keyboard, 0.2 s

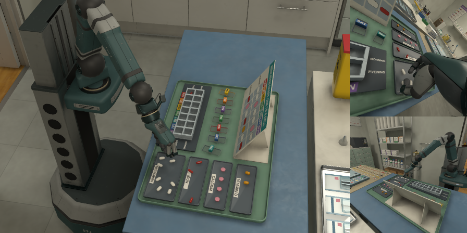R -74 1238 1072, -4 100 -5, 63 -1 -78, 10, tips 17 30 106, 17 65 108, 6 43 74. Base. Camera 1275, -2 70 71, 100 3 0

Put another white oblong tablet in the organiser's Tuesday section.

> a10 f1 s32 e2 j1
